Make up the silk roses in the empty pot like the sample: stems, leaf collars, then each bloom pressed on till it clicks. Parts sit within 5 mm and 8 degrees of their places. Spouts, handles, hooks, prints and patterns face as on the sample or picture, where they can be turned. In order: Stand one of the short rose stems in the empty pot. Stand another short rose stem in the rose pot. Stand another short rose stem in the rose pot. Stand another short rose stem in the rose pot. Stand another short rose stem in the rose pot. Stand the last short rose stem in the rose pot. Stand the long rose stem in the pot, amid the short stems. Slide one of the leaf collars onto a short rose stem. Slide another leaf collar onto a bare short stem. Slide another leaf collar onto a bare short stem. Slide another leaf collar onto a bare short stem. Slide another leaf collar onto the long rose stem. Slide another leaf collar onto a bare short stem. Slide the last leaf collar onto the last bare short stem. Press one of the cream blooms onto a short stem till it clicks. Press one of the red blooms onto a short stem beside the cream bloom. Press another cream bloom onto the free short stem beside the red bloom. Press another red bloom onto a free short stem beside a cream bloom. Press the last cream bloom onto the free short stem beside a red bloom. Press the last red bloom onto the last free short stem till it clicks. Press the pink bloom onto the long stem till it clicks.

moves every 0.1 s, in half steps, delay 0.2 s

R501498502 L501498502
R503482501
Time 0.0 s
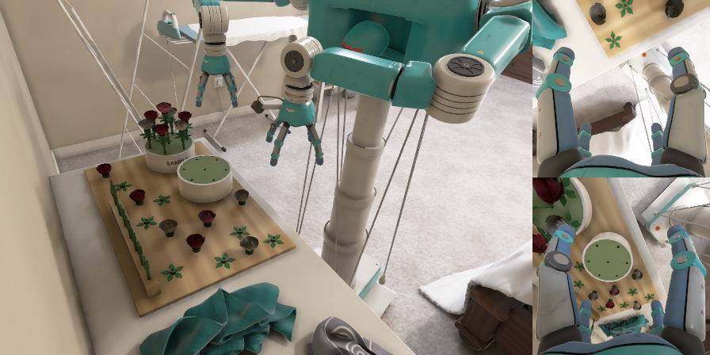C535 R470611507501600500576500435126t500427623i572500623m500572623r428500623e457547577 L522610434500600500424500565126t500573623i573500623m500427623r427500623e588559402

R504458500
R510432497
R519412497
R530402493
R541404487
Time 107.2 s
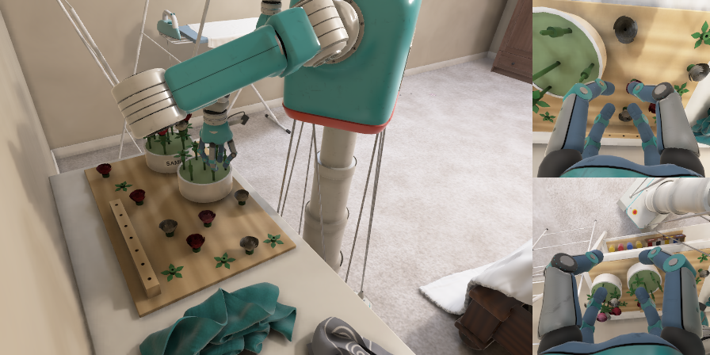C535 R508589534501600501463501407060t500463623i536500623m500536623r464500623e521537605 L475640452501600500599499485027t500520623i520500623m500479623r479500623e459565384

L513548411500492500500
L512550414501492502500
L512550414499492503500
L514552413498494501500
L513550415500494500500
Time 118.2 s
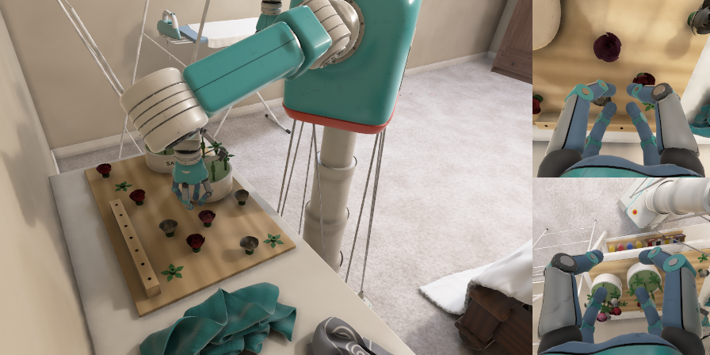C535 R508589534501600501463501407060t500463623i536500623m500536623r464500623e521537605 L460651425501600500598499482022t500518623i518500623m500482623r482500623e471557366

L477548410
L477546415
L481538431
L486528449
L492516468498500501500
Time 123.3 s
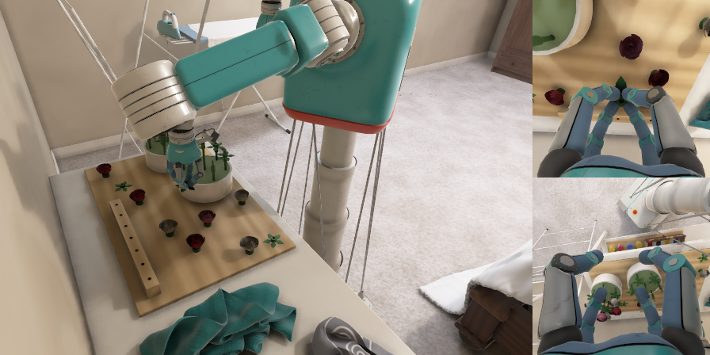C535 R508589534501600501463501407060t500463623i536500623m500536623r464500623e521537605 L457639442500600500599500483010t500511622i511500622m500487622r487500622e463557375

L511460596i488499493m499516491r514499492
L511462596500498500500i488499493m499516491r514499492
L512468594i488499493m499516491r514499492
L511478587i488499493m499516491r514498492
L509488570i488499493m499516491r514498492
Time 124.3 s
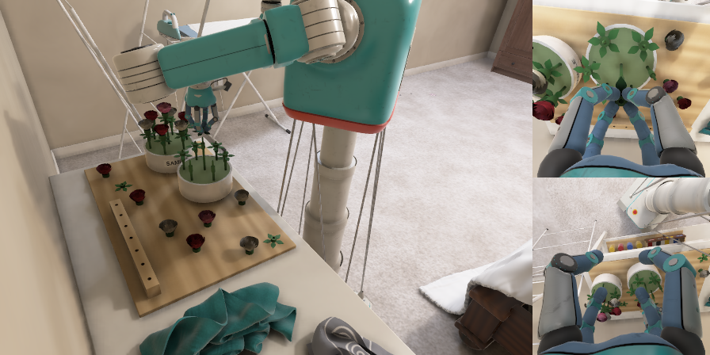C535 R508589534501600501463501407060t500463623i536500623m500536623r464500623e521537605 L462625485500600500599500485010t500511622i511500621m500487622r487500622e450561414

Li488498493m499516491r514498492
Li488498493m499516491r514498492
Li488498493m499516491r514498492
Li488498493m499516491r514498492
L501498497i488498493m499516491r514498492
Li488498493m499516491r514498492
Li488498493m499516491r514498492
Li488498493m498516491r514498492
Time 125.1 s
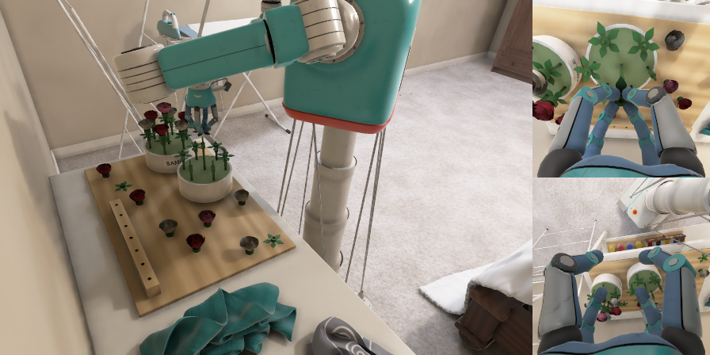C535 R508589534501600501463501407060t500463623i536500623m500536623r464500623e521537605 L462626484500600500599500485010t500511622i511500621m500487622r487500622e450561413

L500500500i488498493m498516491r514498492
L499508498i488498493m498516491r515498492
L501514497i488498493m498516491r515498492
L501514497i488498493m498516491r515498492
L502512499i488498493m498516491r515498492
L502512499i488498493m498516491r515498492
L502510499i488498493m498516491r515497492
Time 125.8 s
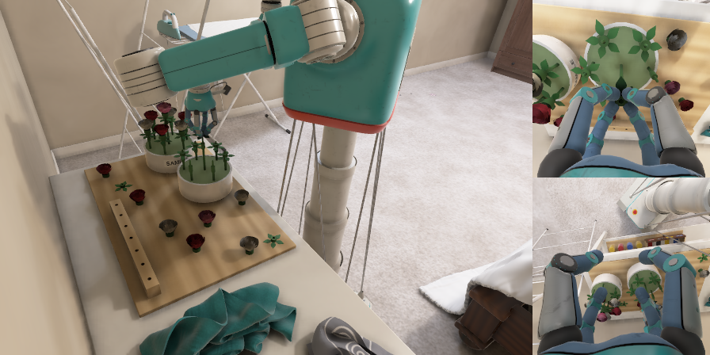C535 R508589534501600501463501407060t500463623i536500623m500536623r464500623e521537605 L461628484500600500599500485010t500511622i511500621m500487622r487500622e450563413

Li488498493m498516491r515497492
Lt500493496i488498493m498516491r515497492
Li488498493m498516491r515497492
Li488497493m498516491r515497492
L503502501i488498493m498516491r515497492
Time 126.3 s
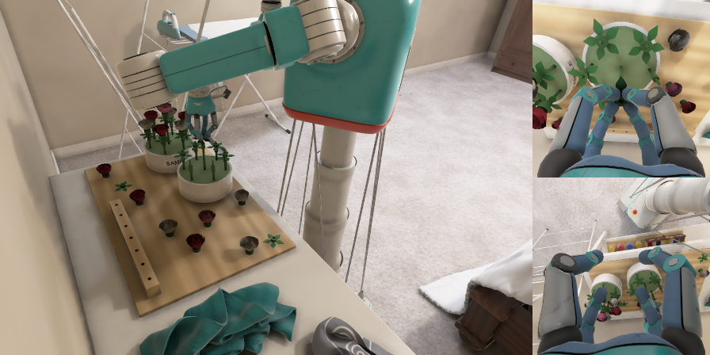C535 R508589534501600501463501407060t500463623i536500623m500536623r464500623e521537605 L461631484500600500599500485010t500511622i511500621m500487622r487500622e451564413

L503510501i488498494m498515492r515497492
L502514499i488498493m498515492r514497492
L502512499i488498493m498515492r514497492
L503508501t500496498i494499497m499508496r507499496
Lt500499500i499500500m500501500r501500500
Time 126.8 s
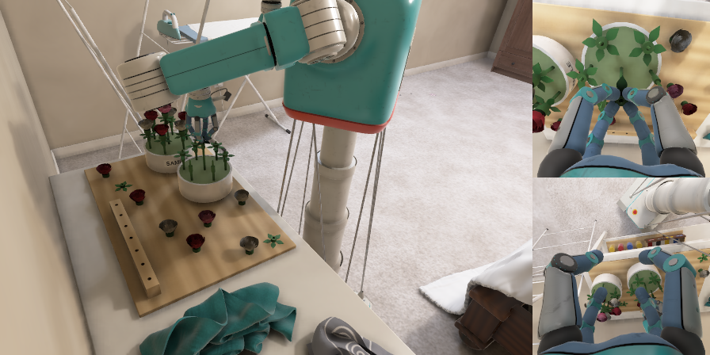C535 R508589534501600501463501407060t500463623i536500623m500536623r464500623e521537605 L461633484500600500599500485010t500511622i511500621m500488622r488500622e451565413

Lt500502500i501500500m500499500r499500500
Lt500503500i503500500m500497500r497500500
Lt500504500i504500500m500497500r497500500
Lt500504500i504500500m500496500r496500500
Lm500497500r497500500
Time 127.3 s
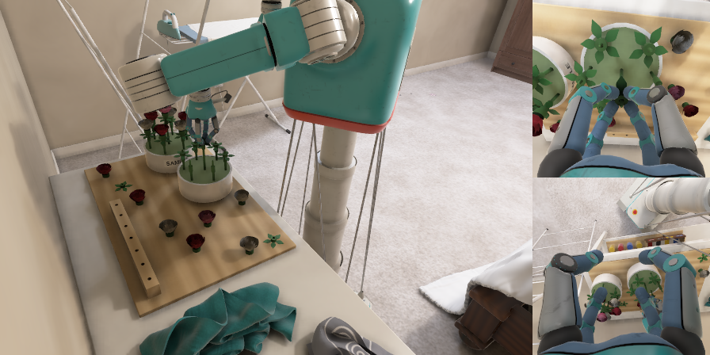C535 R508589534501600501463501407060t500463623i536500623m500536623r464500623e521537605 L462634485500600501599500485015t500514622i514500622m500485622r485500622e451566414

Li501500500
hold
L502498499t500501500
L502494499
L502486499
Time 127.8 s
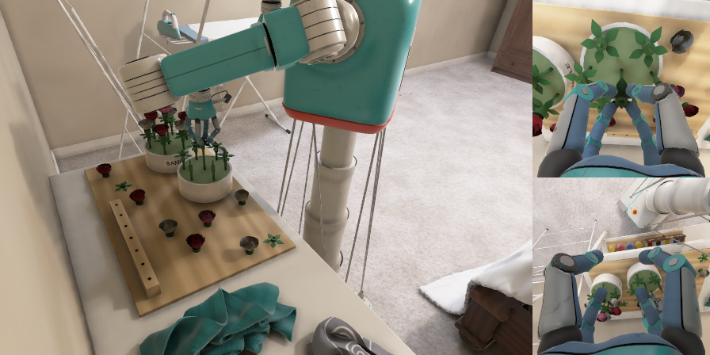C535 R508589534501600501463501407060t500463623i536500623m500536623r464500623e521537605 L461634485500600501599500485022t500517622i517500622m500482622r482500622e451566413

L502470499i501500500m500499500r499500500
L502454499t500501501i502500501
L502436499t500502501i503500501m500498501r498500501
L503424501
L500430500
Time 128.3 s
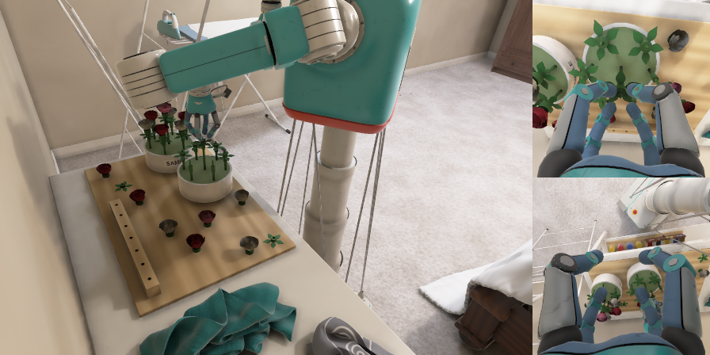C535 R508589534501600501463501407060t500463623i536500623m500536623r464500623e521537605 L461627484500600501599500485024t500519623i518500622m500482622r481500622e450561413

L502450499
L502470499
hold
L502496499
hold
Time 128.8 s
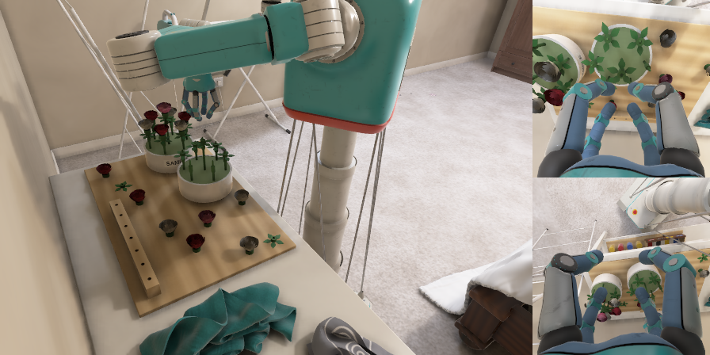C535 R508589534501600501463501407060t500463623i536500623m500536623r464500623e521537605 L461614484500600501599500485026t500520623i519500623m500480623r480500623e448555412

hold
B500500502
B500500507
B500500516
B500500525
B500501533
B500502540
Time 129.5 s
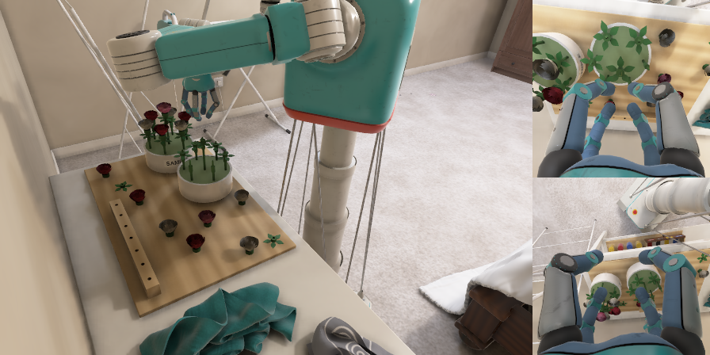C535 R507589533501600501465501406060t500463623i536500623m500536623r464500623e516537604 L461614482500600500599500488026t500520623i519500623m500480623r480500623e451555409

B500503547
L499498498500498500500 B500505552
R499498498 L499498498 B500506559
B500508564
B500510568
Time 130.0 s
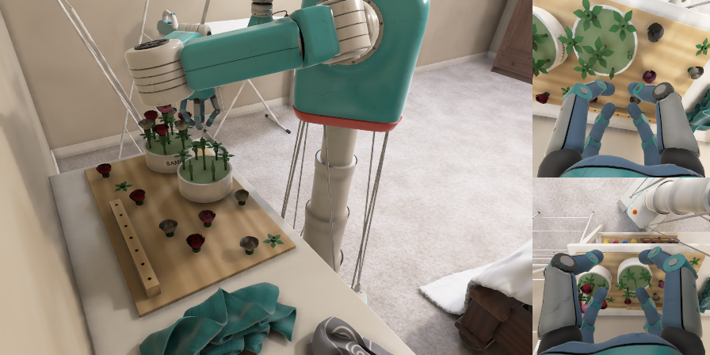C535 R500589525500600501482501402060t500463623i536500623m500536623r464500623e495537596 L464614467500600500600500506026t500520623i519500623m500480623r480500623e467555392

B500512570
B500515574
L502498499 B500517575
R499498498 L501498497 B500520574
B500523573
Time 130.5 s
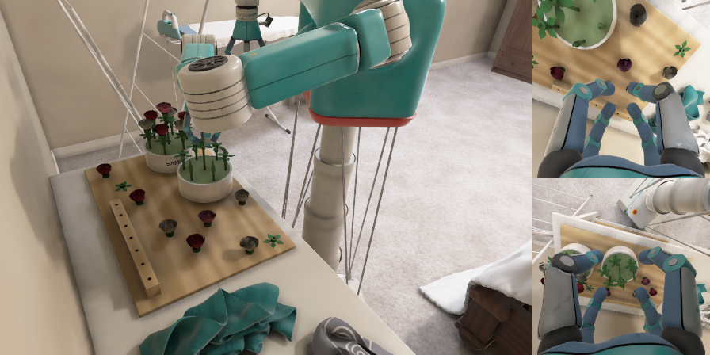C535 R490589509500600501510501400060t500463623i536500623m500536623r464500623e465537576 L471614444500600500594500533026t500520623i519500623m500480623r480500623e496555372

B499526573
B499529570
B499531572
R502498499 B499534566
B498537556
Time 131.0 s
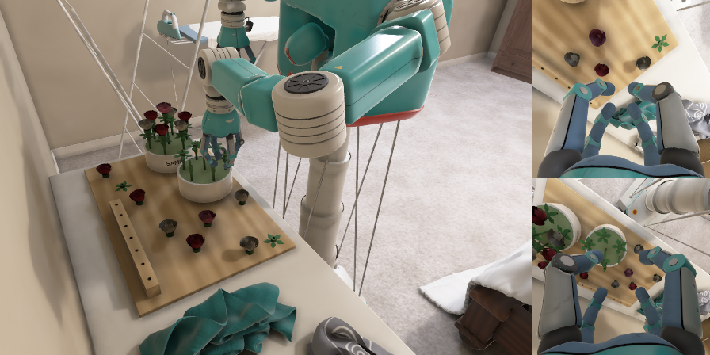C535 R483589489500600501540501408060t500463623i536500623m500536623r464500623e438537544 L486614421499600500579500561026t500520623i519500623m500480623r480500623e531555361

B498540553
B497542551
B497545542
B497547546
R505496504 Li501500500 B499548553
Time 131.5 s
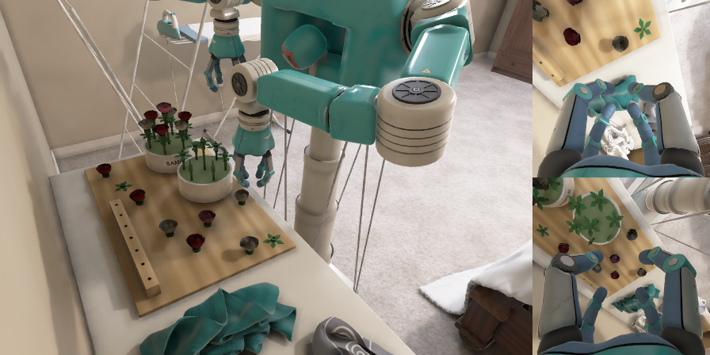C535 R481589473500600501560501420060t500463623i536500623m500536623r464500623e426537519 L499614407499600500563500577026t500520623i519500623m500480623r480500623e556555359

B500550544
B502552531
B503552530
B505553525
B506555500
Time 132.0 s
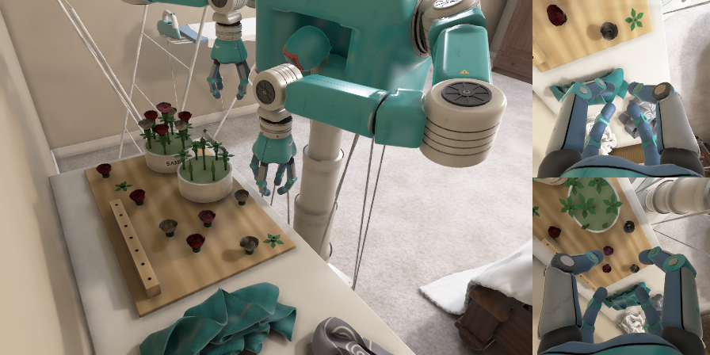C535 R483589463500600501572501431060t500463623i536500623m500536623r464500623e422537499 L512614402500600500550500587026t500520623i520500623m500480623r480500623e576555363

hold
R497498506 L496496505
hold
hold
hold
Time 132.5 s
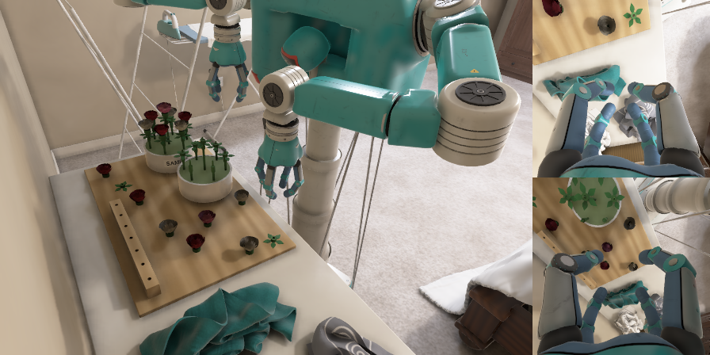C535 R483589463500600501572501431060t500463623i536500623m500536623r464500623e422537501 L512614401500600500550500587026t500520623i520500623m500480623r480500623e574555362

hold
hold
hold
hold
R502500499t500501500i499500500m500499500r501500500 L502496499 B500500500
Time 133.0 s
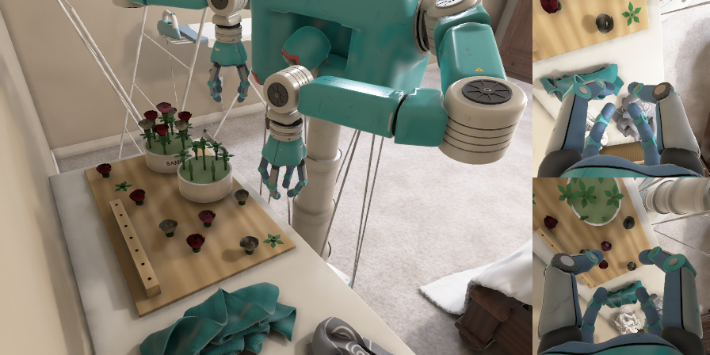C535 R484589461500600501574501433060t500463623i536500623m500536623r464500623e421537498 L514614400500600500548500588026t500520623i520500623m500480623r480500623e577555363

R509518491500506500500t500510500i491500500m500491500r509500500 L509482491
R524536482500514500500t500513500i488500500m500488500r512500500 L526468477
R528558476500526500500t500513500i488500500m500488500r512500500 L531458461
R525574466500532500500t500502500i496500500m500496500r503500500 L534460441502502499500
R528576467500534500500t500510496i486500495m500486495r514500495 L543466436
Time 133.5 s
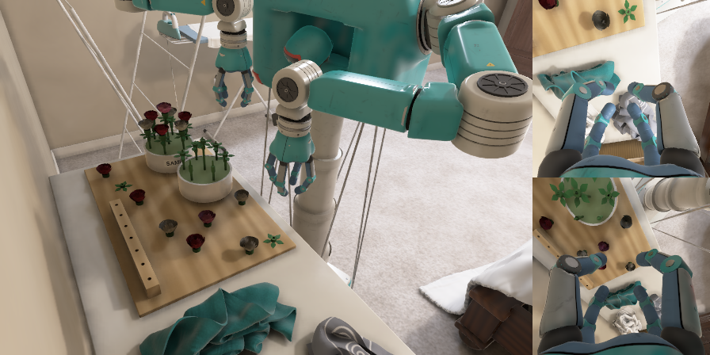C535 R487593460499600501571501430046t500471624i530500623m500530623r470500623e423540494 L518610398499600500547501588026t500520623i520500623m500480623r480500623e581552363

R534570470498536501500t500504500i497500500m500497500r503500500 L551474443
R532566471498534501500t500509497i489500496m500489496r512500496 L542488457500498500500
R525566471500534500500t500518490i476500486m500476486r524500486 L529500469
R521564471500534500500t500502499i497500499m500497499r503500499 L513504482
R522560474497534499500t500507497i490500495m500490495r510500495
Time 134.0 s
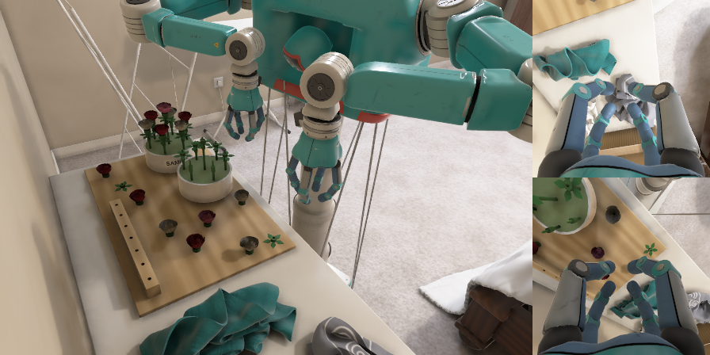C535 R494614451499600501544501410024t500482622i519500621m500519621r481500621e431555485 L527603383499600501548500588026t500520623i520500623m500480623r480500623e596545360

R525558475497534499500t500489506i513500507m500513507r487500507
R525558475498536501500i511500506m500511506r489500506
R523560476500536500500
R522560474500534500500
R524562473500534500500
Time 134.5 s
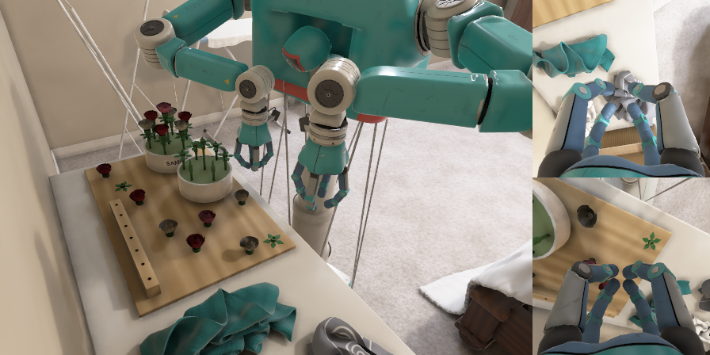C535 R501633442500600501509501400022t500482622i517500622m500517622r483500622e441571480 L529604380500600501548499588026t500520623i520500623m500480623r480500623e599545360

R526564472498534501500
R528568471498536501500
R529572469500536500500
R530574468500532500500
R530570468497528499500
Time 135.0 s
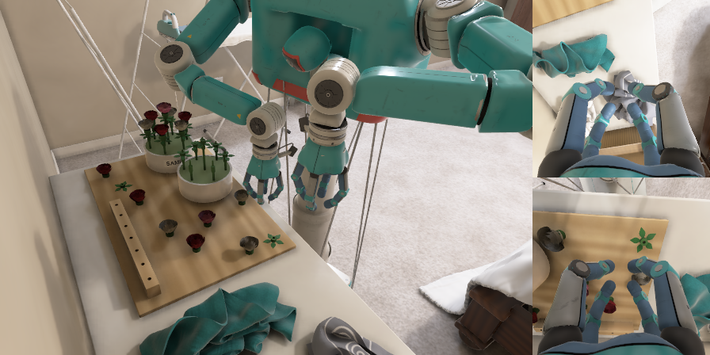C535 R508652434500600501476501403027t500480623i520500623m500520623r480500623e454583478 L528604380500600501548499588026t500520623i520500623m500480623r480500623e599545360

R524554473497522499500
R517536482500514500500
R509518491500508500500
R505504497
hold
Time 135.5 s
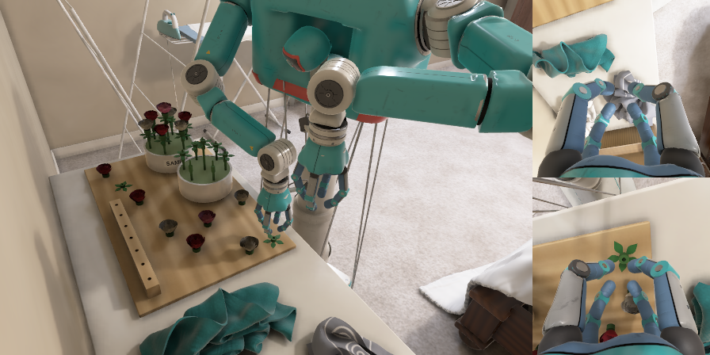C535 R514667427500600501456501410027t500480623i520500623m500520623r480500623e467590476 L528604380500600501548499588026t500520623i520500623m500480623r480500623e599545360

hold
R502510504498498501500
R502526504e509506500
R502532504498498501500
R501530502
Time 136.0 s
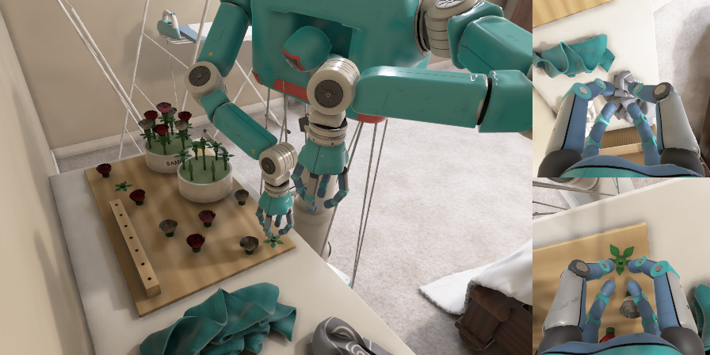C535 R514669427500600500456500410027t500480623i520500623m500520623r480500623e468591477 L528604380500600501548499588026t500520623i520500623m500480623r480500623e599545360

R501524502
R501514502
hold
hold
Rt500504500i496500500m500496500r504500500
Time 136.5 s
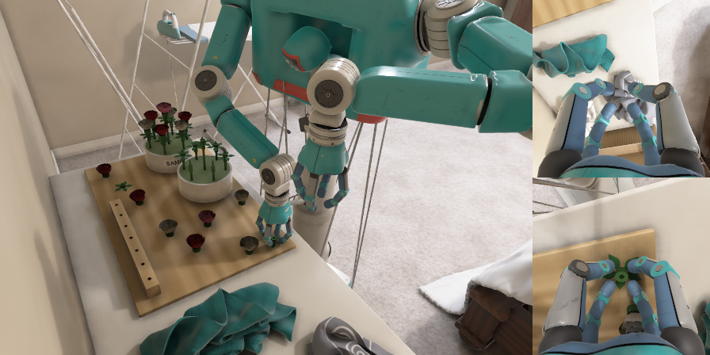C535 R514676427500600500457500410026t500480623i520500623m500520623r480500623e470593477 L528604380500600501548499588026t500520623i520500623m500480623r480500623e599545360

Rm500495500r505500500
Rt500505500i495500500r501500500
Rt500504500i495500500m500495500r499500500
Rt500504500i496500500m500495500
Rt500504500i495500500m500495500
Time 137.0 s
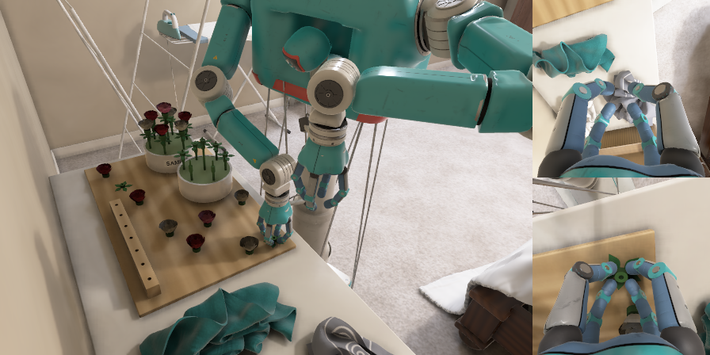C535 R515676427500600500457500410019t500484623i516500623m500516623r483500623e470593477 L528604380500600501548499588026t500520623i520500623m500480623r480500623e599545360

Rt500499500i499500500m500495500
Rt500503498i495500497m500494497r507500497
Rt500508495i489500493m500489493r513500494
Rt500513493i484500491m500486491r517500491
Ri486500492r512500494
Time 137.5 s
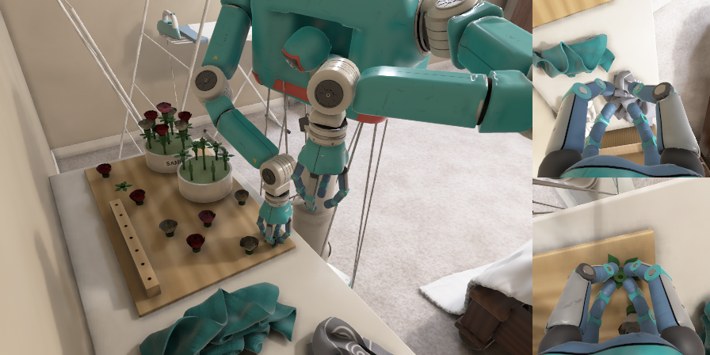C535 R515676427500600500457500410012t500486623i512500623m500511623r484500622e470593477 L528604380500600501548499588026t500520623i520500623m500480623r480500623e599545360

R500492500t500511495
R498484501t500510495m500486492
R491468509500498500500
R482450521500496500500
R466438534500494500500
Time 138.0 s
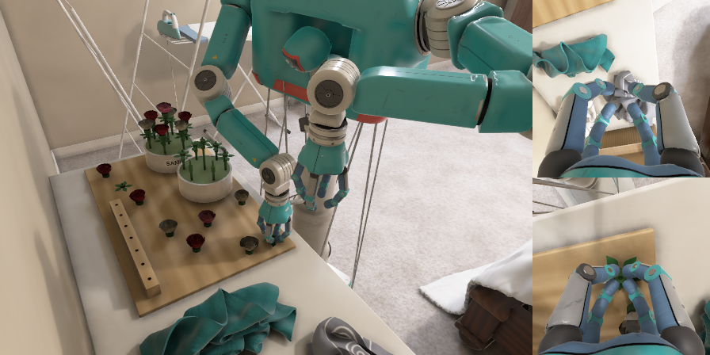C535 R514674427500600500457500410010t500488623i511500622m500511622r487500621e468592477 L529604380500600501548499588026t500520623i520500623m500480623r480500623e599545360

R454434545500492500500
R447434554500492500500e417464531
R445438555500492500500e421460534
R445440557502490499500
R443442558503490501500
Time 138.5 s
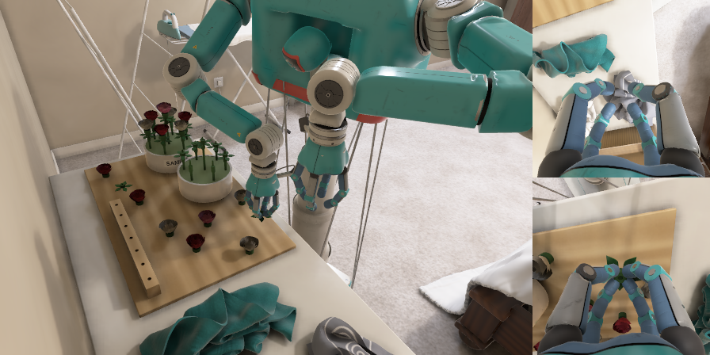C535 R503657438500600499463499407010t500488623i511500622m500511622r487500621e447584485 L528604380500600501548499588026t500520623i520500623m500480623r480500623e599545360

R442446561501490502500
R440450562500488500500t500511494i487499493r510499495
R440454562500490500500
R438456563500492500500
R438464561502492499500i487499493r510499495e451452570
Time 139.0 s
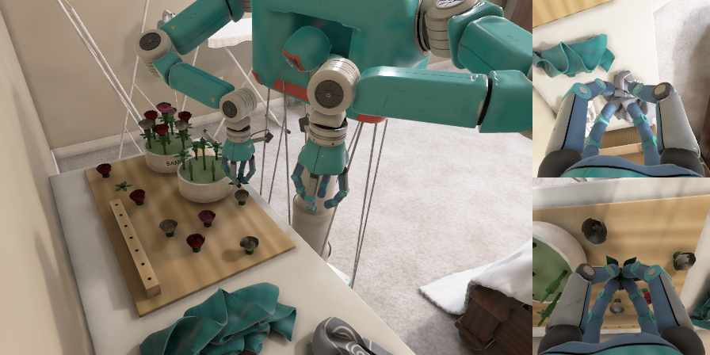C535 R486643454500600500473500404010t500488622i511500622m500511622r487500621e428573500 L529604380500600501548499588026t500520623i520500623m500480623r480500623e599545360

R443474558502492499500i487499493r510499495e461454567
R457486546i487499493r510499495
R470494532501498502500i487498493m501486492r510499495
R484498517i487498493m501486492r510499495
Ri487498493m501486492r510499495
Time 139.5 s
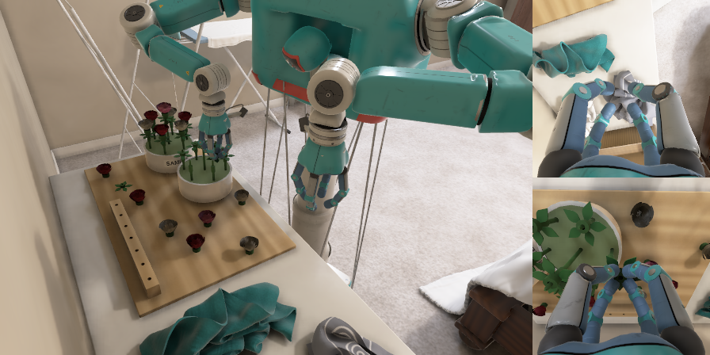C535 R471636469501600500478500402010t500488622i511500622m500511622r487500621e419563516 L528604380500600501548499588026t500520623i520500623m500480623r480500623e599545360

Ri487498493m501486492r510499495
Ri487498493m501486492r510499495
Ri487498493m501486492r510498495
Ri487498493m501486492r510498495
R500504500i487498493m501486492r510498495
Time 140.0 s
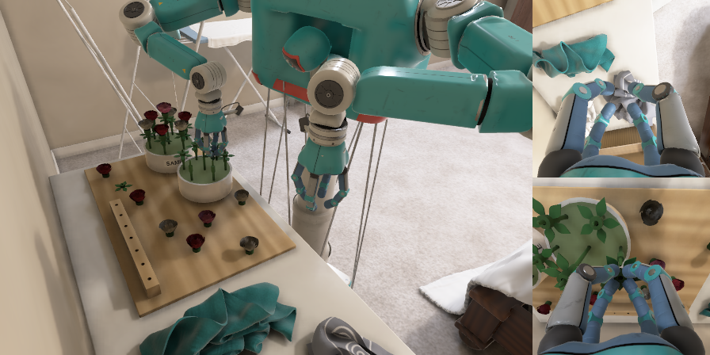C535 R470637470500600500478500402010t500488622i511500622m500511622r487500621e419563517 L529604380500600501548499588026t500520623i520500623m500480623r480500623e599545360

R500514500501500497500i487498493m501486492r510498495
R501518502503500496500i487498493m501486492r510498495
R501516502i487498493m501486492r510498495
R501514502i488498493m501486492r510498495
R501514502i488498493m501486492r510498495
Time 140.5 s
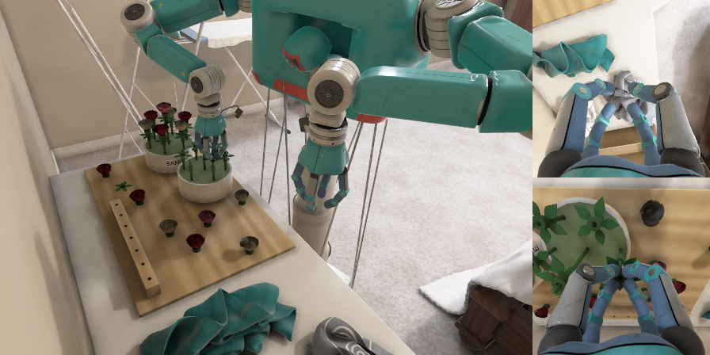C535 R470639470501600501478502402010t500488622i511500622m500511622r487500621e419565517 L529604380500600501548499588026t500520623i520500623m500480623r480500623e599545360

R501510502i488498493m501486492r510498495
Ri488498493m501486492r510498495
Ri488498493m501486492r510498495
Ri488497493m501486492r510498495
Ri488497493m501486492r510498495
